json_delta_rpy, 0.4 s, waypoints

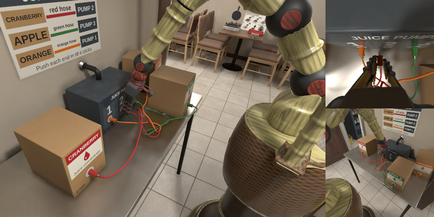R 665 260 94, 27 10 -96, 31 -95 -1, 18. Base. Camera 36 769 686, 51 -64 -58, -74 -67 9

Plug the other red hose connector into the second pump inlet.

{"arm": {"position": {"x": 11.3, "y": -25.8, "z": -19.8}, "rotation": {"roll": -1.1, "pitch": 0.8, "yaw": 0.1}, "grip": 0.00}, "base": {"forward": 0.1, "left": 0.0, "turn_left": 0.0}}
